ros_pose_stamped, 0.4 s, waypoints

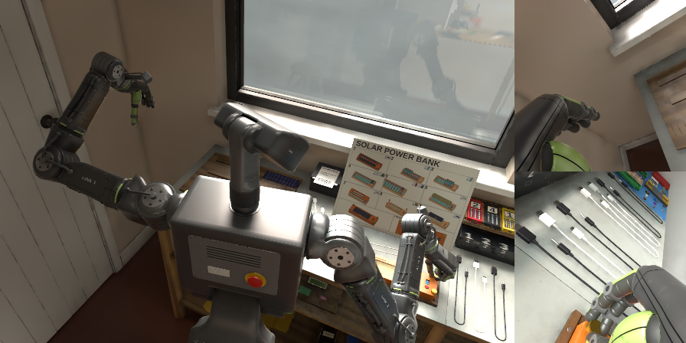R 281 -543 46, 0 -2 -100, -14 -99 2, 4, tips 15 38 123, 25 60 125, 6 54 123, -10 43 56, -22 42 51. L 401 446 395, 0 0 -100, -100 0 0, 96, tips 15 12 123, 21 -106 124, 4 -106 125, -13 -107 122, -28 -104 102. Base. Camera -556 -154 1006, 77 17 -62, 24 -97 3
right_pose: {position: {x: 0.2808, y: -0.5432, z: 0.0457}, orientation: {x: 0.998, y: -0.068, z: 0.003, w: 0.012}}
right_gripper: {position: 0.0041}
right_thumb: {thumb_x: 0.0146, thumb_y: 0.0376, thumb_z: 0.1234}
right_index: {index_x: 0.0246, index_y: 0.0597, index_z: 0.1253}
right_middle: {middle_x: 0.0060, middle_y: 0.0536, middle_z: 0.1233}
right_ring: {ring_x: -0.0100, ring_y: 0.0426, ring_z: 0.0557}
right_little: {little_x: -0.0218, little_y: 0.0418, little_z: 0.0508}
left_pose: {position: {x: 0.4011, y: 0.4461, z: 0.3945}, orientation: {x: 0.707, y: -0.707, z: 0.000, w: 0.001}}
left_gripper: {position: 0.0960}
left_thumb: {thumb_x: 0.0151, thumb_y: 0.0120, thumb_z: 0.1231}
left_index: {index_x: 0.0211, index_y: -0.1056, index_z: 0.1242}
left_middle: {middle_x: 0.0040, middle_y: -0.1062, middle_z: 0.1253}
left_ring: {ring_x: -0.0125, ring_y: -0.1069, ring_z: 0.1215}
left_little: {little_x: -0.0281, little_y: -0.1044, little_z: 0.1022}
base: {forward: 0.0000, left: 0.0000, turn_left: 0.000}

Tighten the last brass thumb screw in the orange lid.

right_pose: {position: {x: 0.2811, y: -0.5441, z: 0.0469}, orientation: {x: 0.990, y: -0.144, z: 0.002, w: 0.014}}
right_gripper: {position: 0.0000}
right_thumb: {thumb_x: 0.0154, thumb_y: 0.0538, thumb_z: 0.1173}
right_index: {index_x: 0.0206, index_y: 0.0428, index_z: 0.1183}
right_middle: {middle_x: 0.0068, middle_y: 0.0560, middle_z: 0.1249}
right_ring: {ring_x: -0.0105, ring_y: 0.0421, ring_z: 0.0557}
right_little: {little_x: -0.0212, little_y: 0.0410, little_z: 0.0514}
left_pose: {position: {x: 0.4018, y: 0.4464, z: 0.3941}, orientation: {x: 0.707, y: -0.707, z: 0.000, w: 0.000}}
base: {forward: 0.0002, left: -0.0001, turn_left: 0.000}
